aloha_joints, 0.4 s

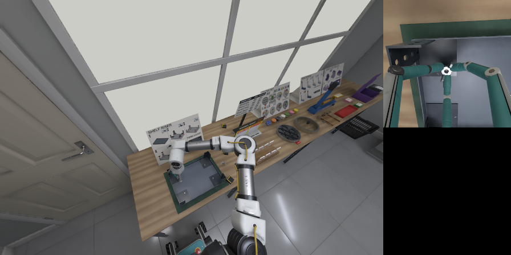R joints 118 40 -116 105 -80 71 2, 522 -104 32, 4 4 -100, -53 -85 -5, 12, tips 0 -13 199, 9 6 199, -11 7 199. Torso joints 239. Base. Camera 175 -42 956, 59 -29 -75, -44 -90 0
[2.060, 0.694, -2.018, 1.826, -1.388, 1.244, 0.041, 0.07, 0.000, -0.013, 0.199, 0.009, 0.006, 0.199, -0.011, 0.007, 0.199, 0.239, 0.000, 0.000, 0.000]

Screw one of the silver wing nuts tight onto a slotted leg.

[2.052, 0.694, -2.021, 1.828, -1.397, 1.236, 0.044, 0.00, 0.000, -0.003, 0.195, -0.003, 0.000, 0.194, 0.002, -0.002, 0.194, 0.239, 0.000, 0.000, 0.000]
